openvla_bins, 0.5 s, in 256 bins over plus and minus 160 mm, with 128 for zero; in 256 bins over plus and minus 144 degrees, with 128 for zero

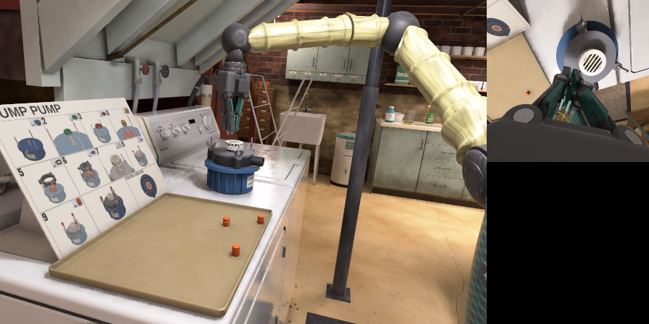R -38 -109 974, -9 97 23, 79 -8 60, 3. Camera 342, 7 -97 -24

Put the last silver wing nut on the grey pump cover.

173 116 172 128 129 128 0
